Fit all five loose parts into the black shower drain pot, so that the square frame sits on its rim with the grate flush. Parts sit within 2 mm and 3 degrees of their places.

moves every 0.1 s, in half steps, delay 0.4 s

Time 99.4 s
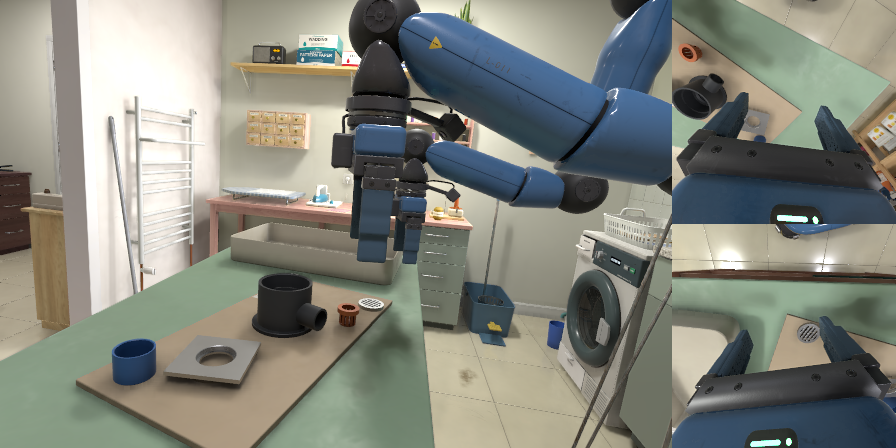C510 R541551448500600500503500400094e618507432 L511525354500600500503500400094e584492335

hold
B502500499
B506500495
B511500490
B516500486
B521500482
B526499479
B529499476
B531499474
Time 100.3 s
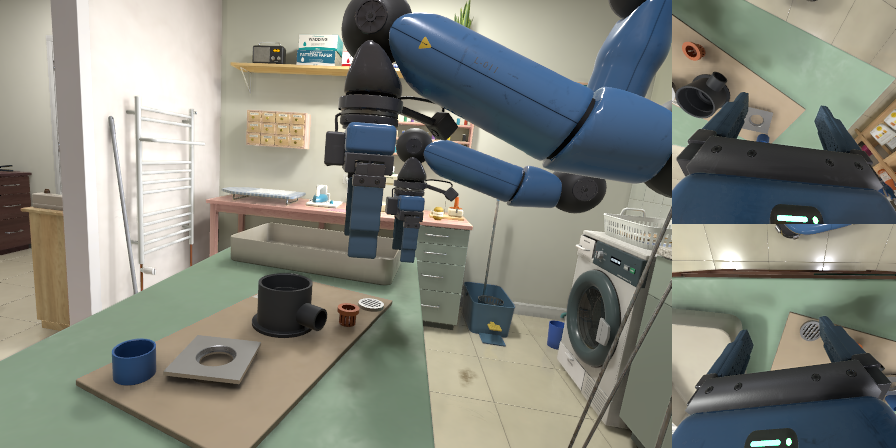C510 R539551451500600500500500400094e615507433 L506525358500600500500500400094e579492336

B532499472
B533499472
B532499472
B531499474
B528500476
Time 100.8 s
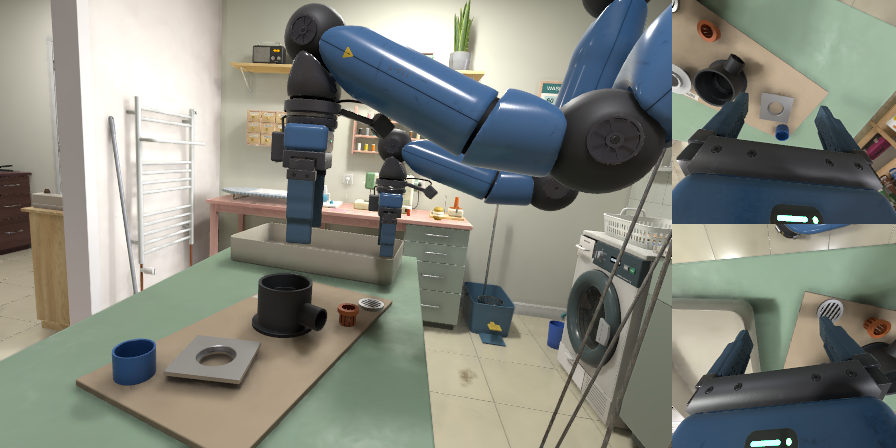C510 R530551462500600500491500400094e605507436 L488525372500600500491500400094e559492344

B525500479
B521500482
B516499486
B511500490
B506500494
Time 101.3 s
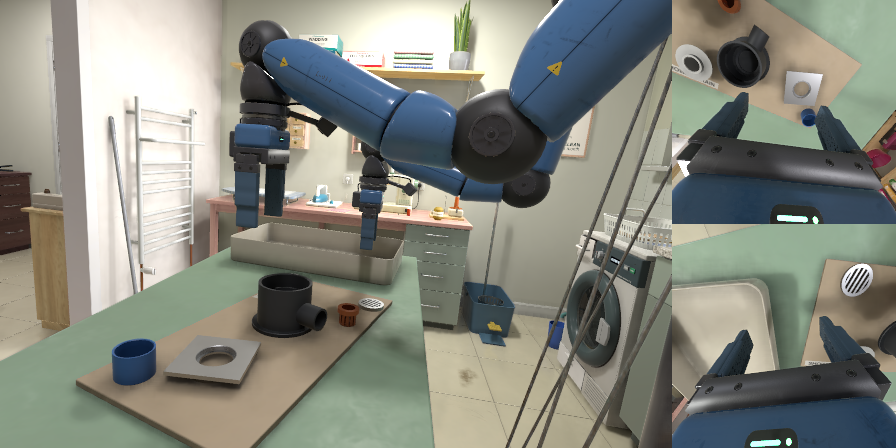C510 R522552474500600500481500402094e594507441 L472525388500600500481500402094e540492353

hold
hold
hold
hold
hold
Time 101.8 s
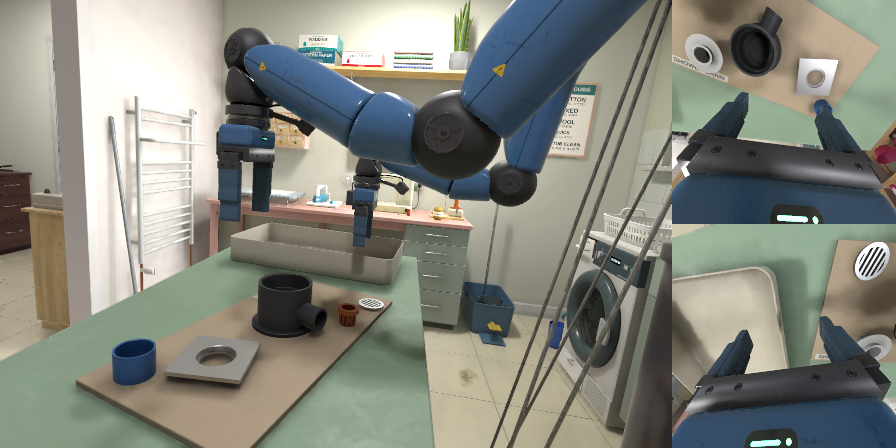C510 R520552478500600500478500403094e591507443 L467525395500600500478500402094e534492357

hold
R487496492500500500466 L489508491502500503460
R475492481 L478516479503500505460
R456484467 L466528461500500500460
R441480456 L452538448498500497500
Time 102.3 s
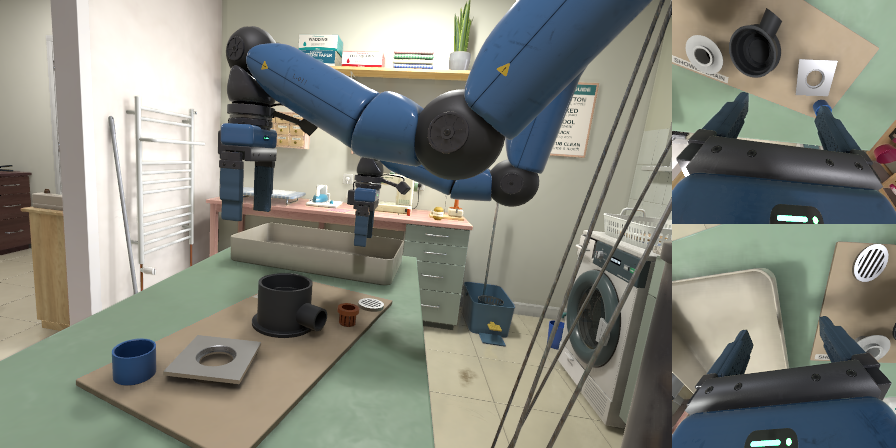C510 R521551478500600500478500403094e591507443 L467525394500600500478500402094e534492357

R429478449 L442544440498500497460
R426478449 L439546440499500498460
R426478449 L439546440500500500460
R428476448 L442544440501500502472
R431476448 L446542442
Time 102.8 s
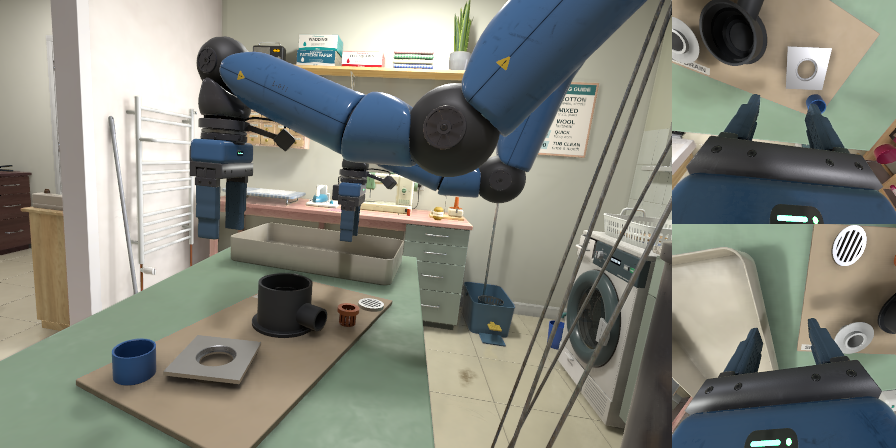C510 R507547469500600500478500403060e581505444 L457534383500600500478500402050e529490353

R437478454 L449542447498500501500
R452484465 L461536461
R468490478 L478526479
R484494491 L493514493
hold
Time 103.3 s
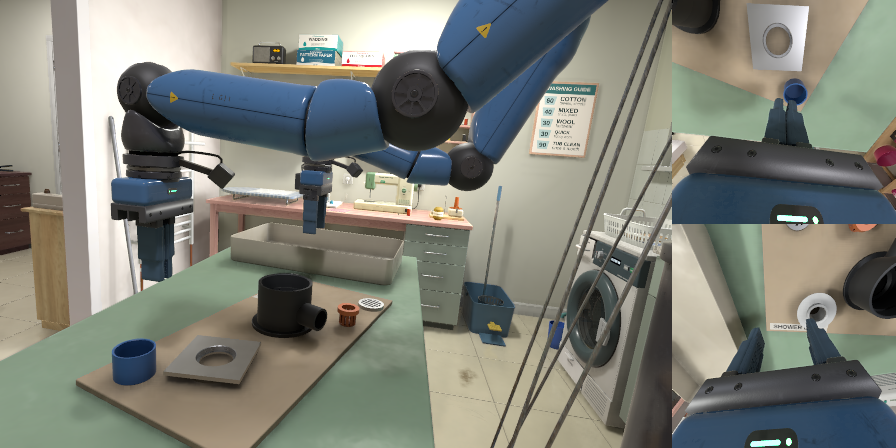C510 R487541455500600500478500403060e565499443 L441547367501600500478500402006e518482347

R503498501 L501496502
hold
hold
hold
R500504500 L500506500
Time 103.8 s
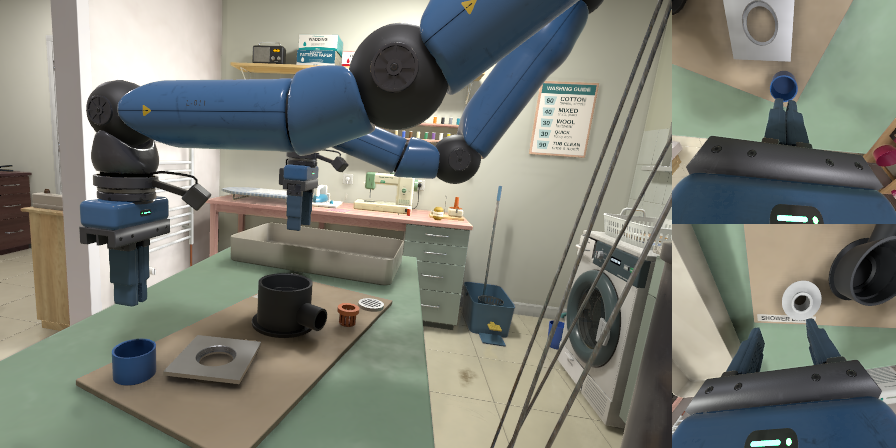C510 R483540452500600500478500403060e561497442 L438550364501600500478500402006e515480347

R500518500e498516501 L500518500e502518499
R501534502e498534501 L500532500e502536499
R501542502e498542501 L502542499e500544500
R500544500e498540501 L500544500e500540500
R499538498e498538501 L500538500e500540500
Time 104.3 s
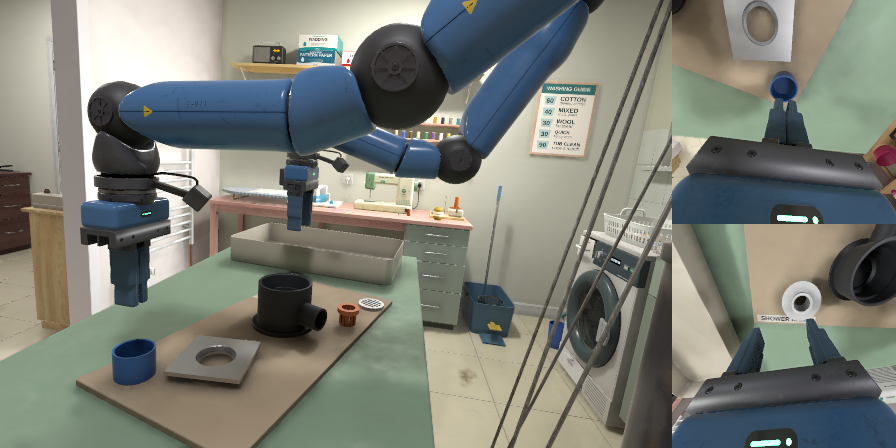C510 R483542451500600500478500403060e561499442 L438552364500600500478500402006e515481347

R502524499e497532499 L500522500e502534499
hold
R502500499500500500500
R500498500
hold
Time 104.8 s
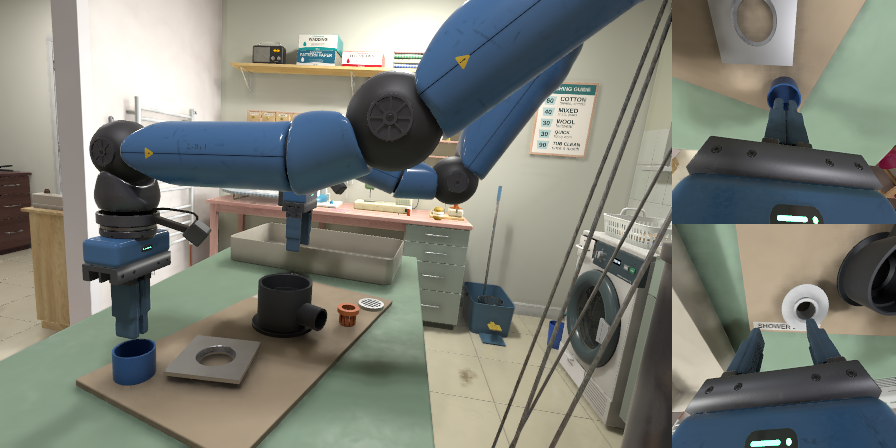C510 R483552452500600500478500403060e561510442 L438563364501600500478500402006e515492347

hold
L502520499
L504538499
L503540501
L500532500
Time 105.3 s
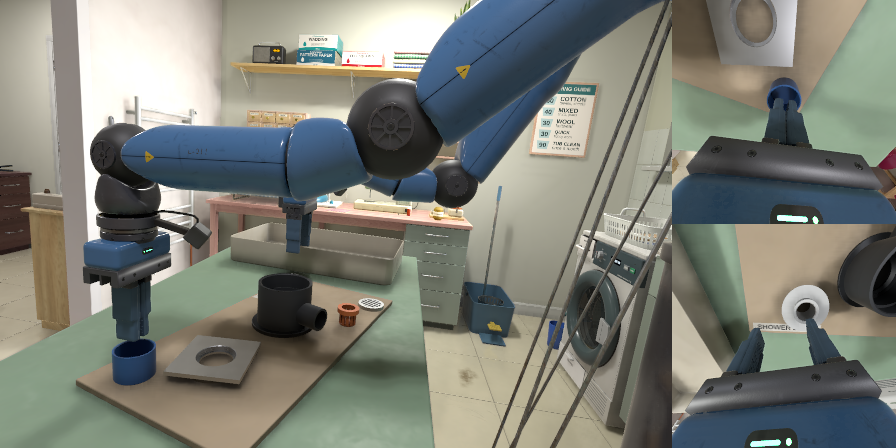C510 R483552452500600500478500403060e561510442 L438563364500600500478500402006e515492347

L502518499
L502506499
hold
hold
hold
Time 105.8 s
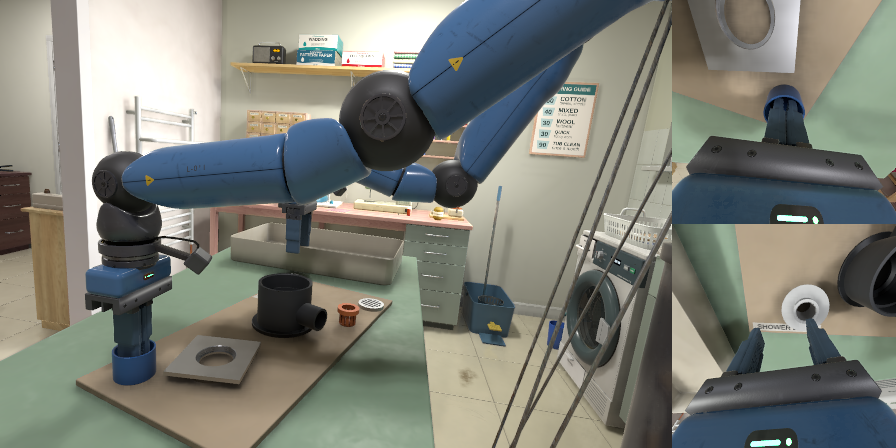C510 R483552452500600500478500403060e561510442 L438572364501600500478500402006e513490347

hold
L500500500500500500515
hold
L500498500
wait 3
L501490502
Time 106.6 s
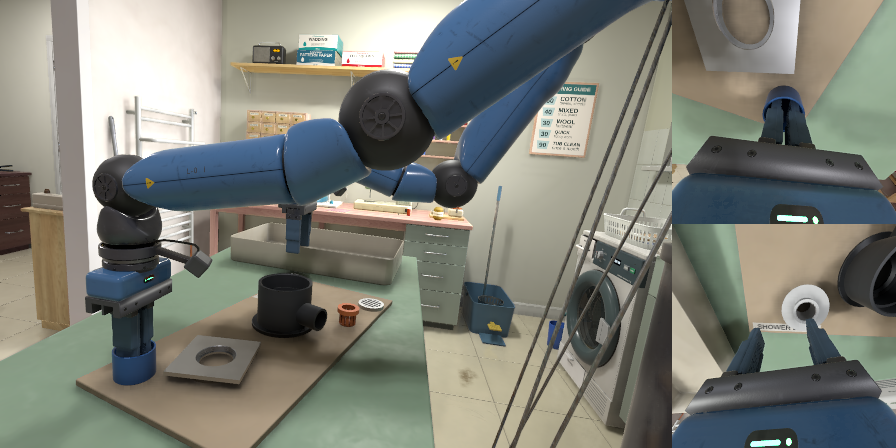C510 R483552452500600500478500403060e561510442 L438572364500600500478500402018e513490347

L501472502
L511456512
L530446530
L548446549
L561454565
L570460573
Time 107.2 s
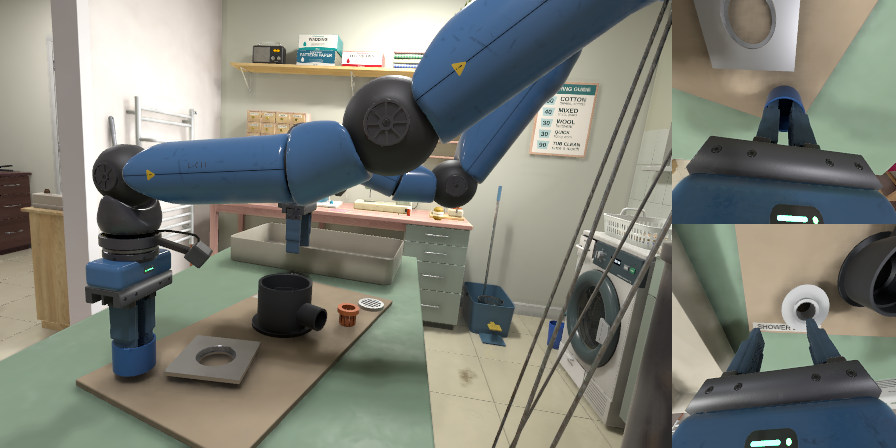C510 R483552452500600500478500403060e561510442 L439566365500600500478500402018e516493347

L573464574
L570466573
L571466575
L571472575
L574482576
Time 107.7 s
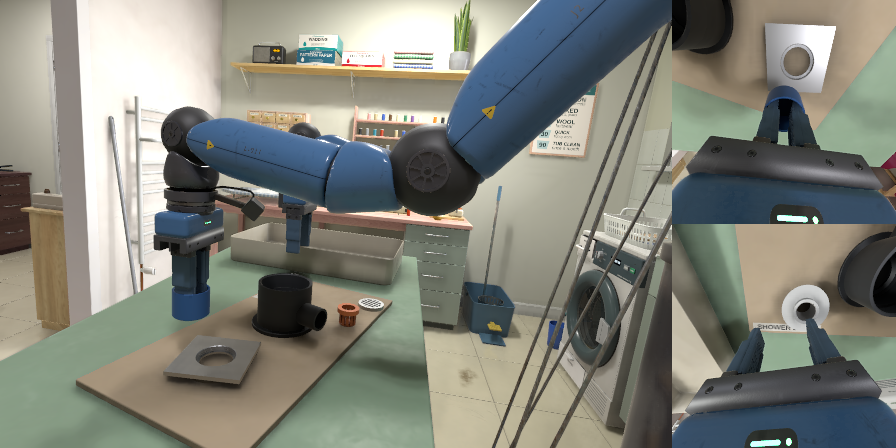C510 R483552452500600500478500403060e560510442 L456553382500600500478499402018e529503352

L570496573
L562512566
L546536549
L525568526
L508580509
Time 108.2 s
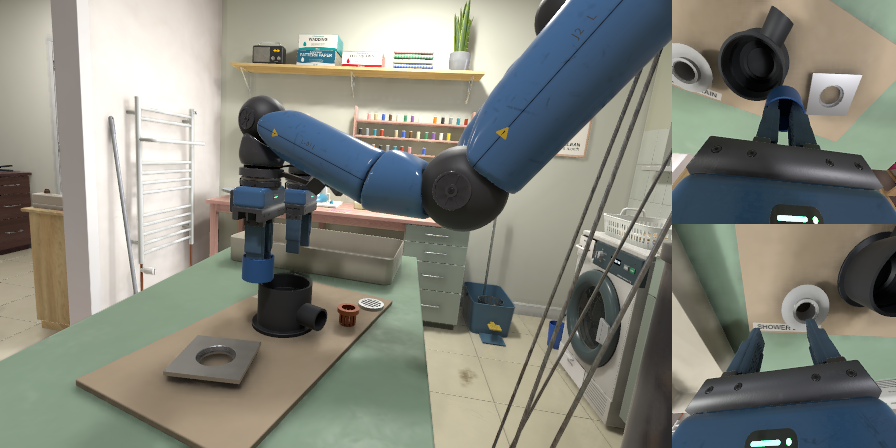C510 R483552452500600500478500403060e560510442 L475548403500600499478499402018e539507359

L501572502
L500556500
L502538499
L502522499
hold
